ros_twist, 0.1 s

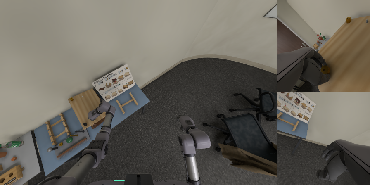R 272 -305 354, -6 -12 -99, 99 8 -7, 40, tips 15 19 124, 23 74 125, 5 74 125, -11 40 66, -27 38 59. L 354 416 185, -17 20 -97, 36 -90 -25, 22, tips 16 -29 124, 22 -67 125, 5 -64 125, -11 -40 63, -27 -38 57. Base. Head 0 67. Camera 218 0 1074, 39 0 -92, 0 -100 0

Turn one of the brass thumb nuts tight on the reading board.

right_twist: {linear: {x: 0.000, y: 0.000, z: 0.000}, angular: {x: 0.00, y: 0.00, z: 0.00}}
right_gripper: {position: 0.040}
right_thumb: {thumb_x: 0.000, thumb_y: 0.000, thumb_z: 0.000}
right_index: {index_x: 0.000, index_y: 0.000, index_z: 0.000}
right_middle: {middle_x: 0.000, middle_y: 0.000, middle_z: 0.000}
right_ring: {ring_x: 0.000, ring_y: 0.000, ring_z: 0.000}
right_little: {little_x: 0.000, little_y: 0.000, little_z: 0.000}
left_twist: {linear: {x: -0.003, y: 0.007, z: -0.002}, angular: {x: -0.40, y: 0.41, z: -1.98}}
left_gripper: {position: 0.007}
left_thumb: {thumb_x: 0.000, thumb_y: 0.000, thumb_z: 0.000}
left_index: {index_x: 0.000, index_y: 0.000, index_z: 0.000}
left_middle: {middle_x: 0.000, middle_y: 0.000, middle_z: 0.000}
left_ring: {ring_x: 0.000, ring_y: 0.000, ring_z: 0.000}
left_little: {little_x: 0.000, little_y: 0.000, little_z: 0.000}
cmd_vel: {linear: {x: 0.000, y: 0.000}, angular: {z: 0.00}}
head: {pan: 0.00, tilt: 0.00}
